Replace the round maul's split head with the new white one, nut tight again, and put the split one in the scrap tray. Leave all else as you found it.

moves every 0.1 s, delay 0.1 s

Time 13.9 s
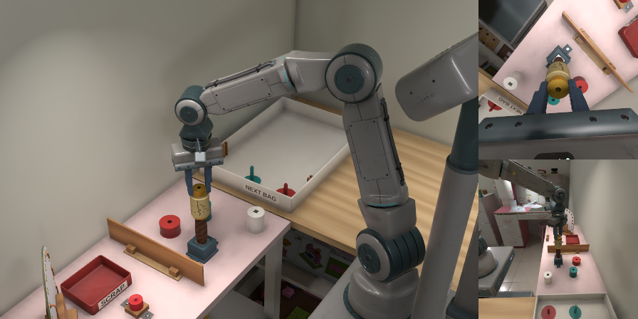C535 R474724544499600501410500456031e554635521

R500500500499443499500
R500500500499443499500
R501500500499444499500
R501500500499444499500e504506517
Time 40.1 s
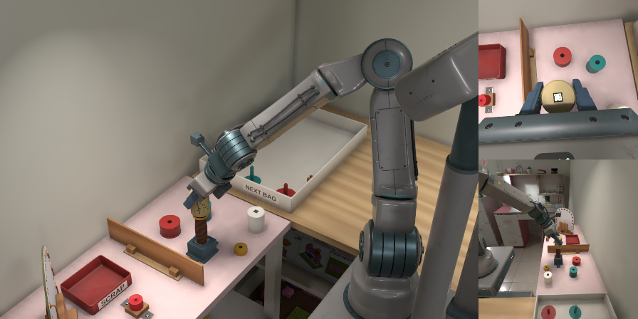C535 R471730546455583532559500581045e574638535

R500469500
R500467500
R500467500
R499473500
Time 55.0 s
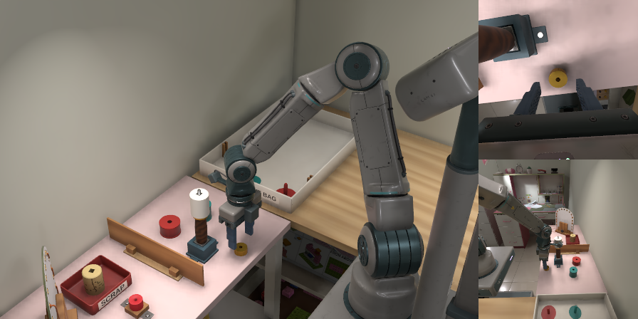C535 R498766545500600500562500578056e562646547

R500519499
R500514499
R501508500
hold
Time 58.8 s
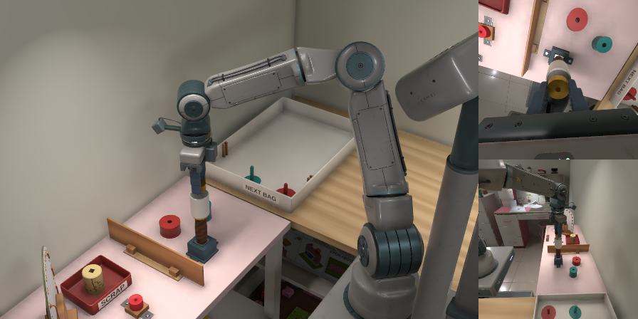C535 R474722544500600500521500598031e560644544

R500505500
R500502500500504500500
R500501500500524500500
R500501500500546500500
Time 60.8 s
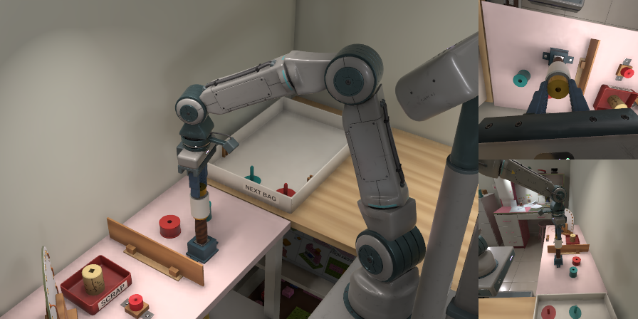C535 R474724544499600501454500411031e553634517

R501501500499558500500
R500501499499558499500
R500501499499558499500e498500498
R500500500499558500500
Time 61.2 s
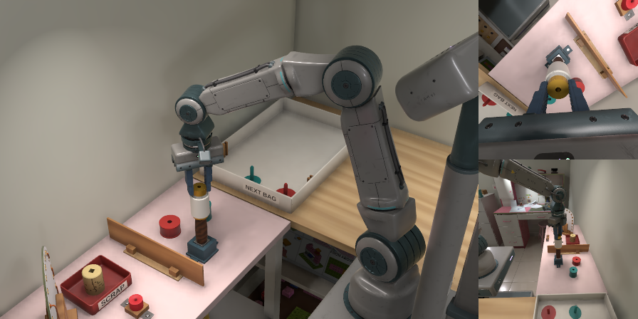C535 R474724544500600501401500488031e552634514

R500500500499558500500
R500500499500558500500
R500500499500558500500
R500500500499558500500
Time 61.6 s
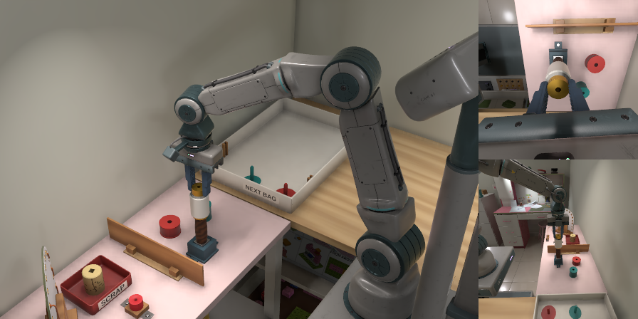C535 R474724544500600501427499568031e551634511

R500500500499558500500
R500500499500554500500
R500500499500538500500
R500500500499521500500
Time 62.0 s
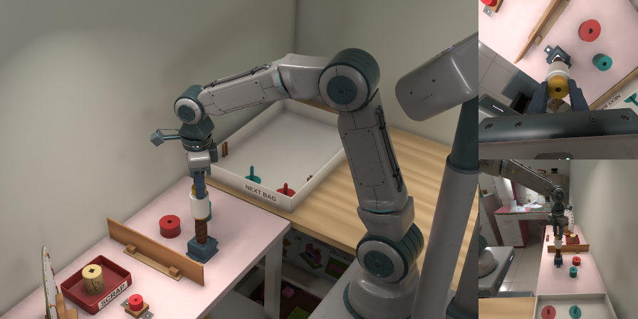C535 R474724544500600501499499600031e550633510

R500500500499513500500
R500500500500511500500
R500500500500511500500
R500501500499512500500
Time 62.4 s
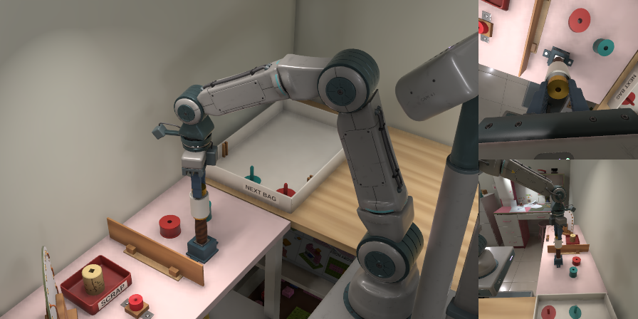C535 R474724544500600500520500598031e549633509

R500501500499512500500e496500493
R500501500500511500500e491501484
R500501499500511500500e488501478
R500501500500511500500e487502476
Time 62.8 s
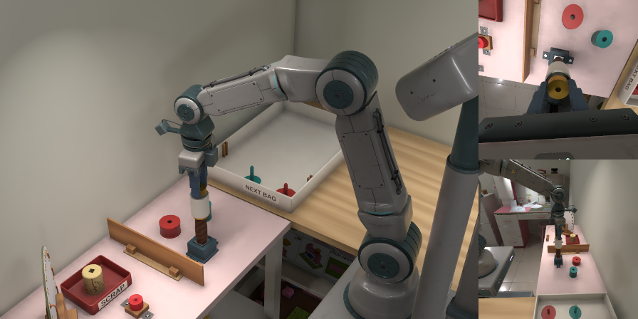C535 R474724544500600500536500593031e546634503

R500500500500507500500
Re495501493
hold
hold
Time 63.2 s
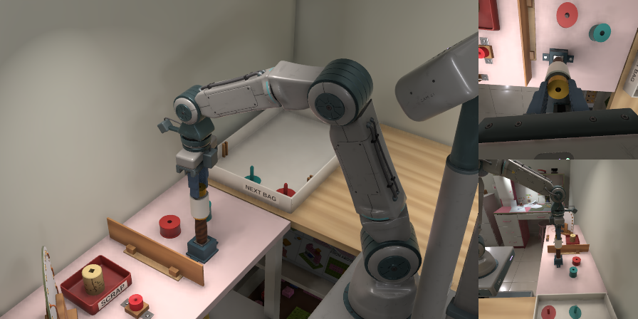C535 R474724544500600500544500590031e544634499

R500501500499500500515
hold
R500500500500499500500
R500499500500480500500
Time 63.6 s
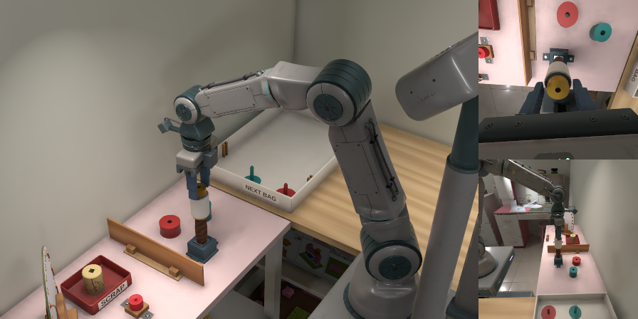C535 R474724544500600500544500590046e544634499

R500500500500456501500
R500500501500443501500
R501500500500441500500
R500500499500440500500
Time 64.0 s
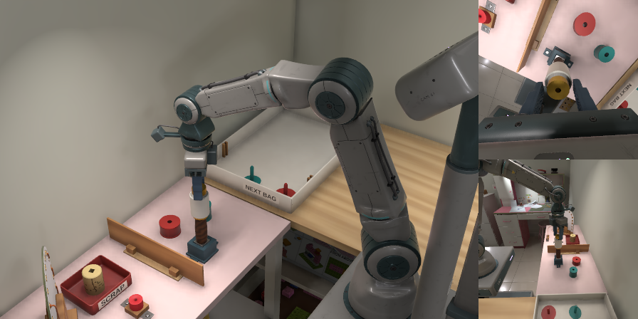C535 R475724544500600500481500598046e545634501

R500500500500440501500
R500499500500440501500
R500499500500440500500
R500500500500441500500
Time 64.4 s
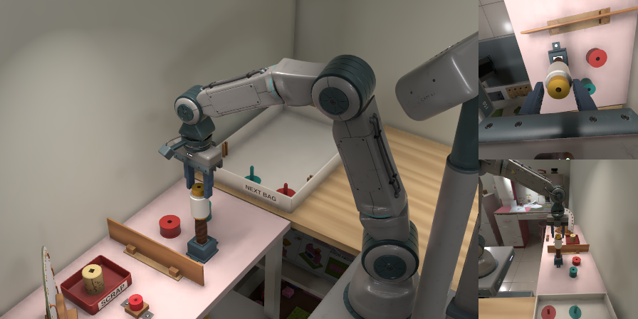C535 R474724544499600500411499546046e547633503

R500500501500441500500
R500500500500440501500
R500500500500440501500
R500500500500440500500
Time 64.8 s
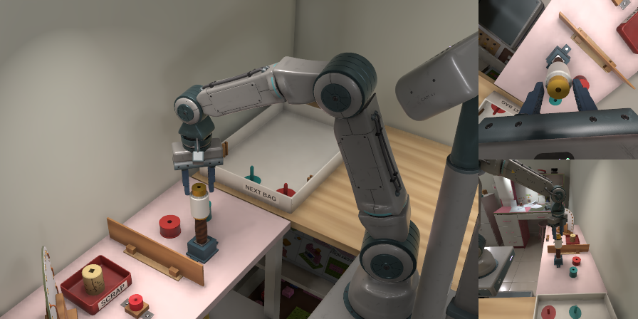C535 R474724544499600500409499459046e548633505

R500500500500440500500
R500500500500441500500
R501499500500441500500
R500499500500440500500
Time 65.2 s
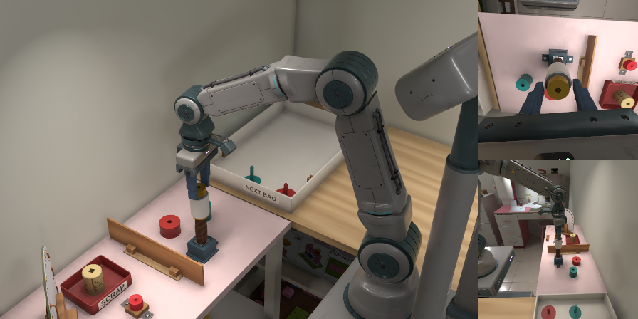C535 R474724544499600500474500403046e549633507

R500500500500440501500
R500500500500440501500
R500500500500440500500
R500500500500441500500
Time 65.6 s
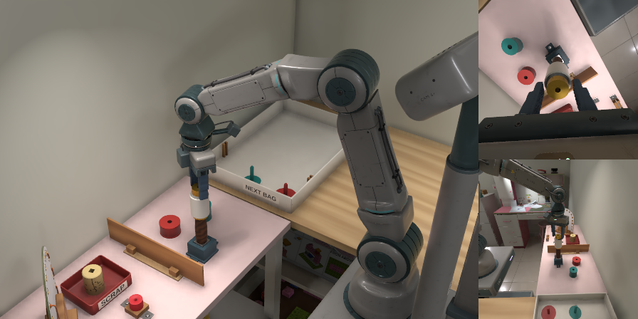C535 R474724544499600500560500420046e549633510

R500500500500441500500
R501500500500440501500
R500500501500440501500
R500500501500440500500
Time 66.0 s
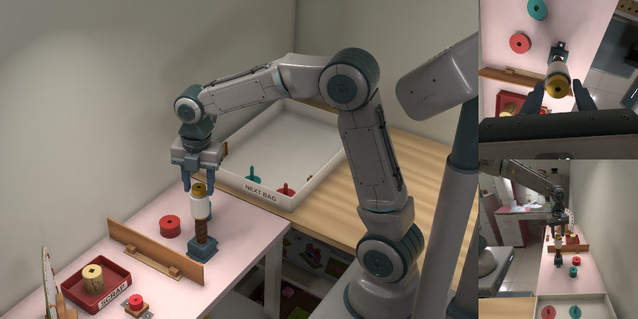C535 R474724544500600499600500497046e550633512

R500499500500441500500
R500500500500452500500
R501500500500467501500
R500500500500474501500
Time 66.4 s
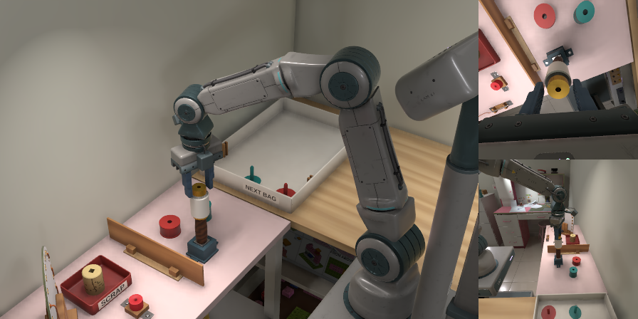C535 R474724544500600500574500568046e551634514

R500500500500476500500
R500500500500477500500
R500500500500485500500e503501507
R500500500500495500460
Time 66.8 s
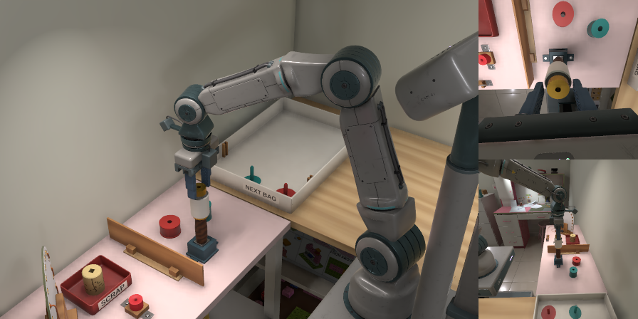C535 R474724544500600500546500589046e552634515

R500500501500500500460
R500500500500500500463
hold
R500500500500503500500
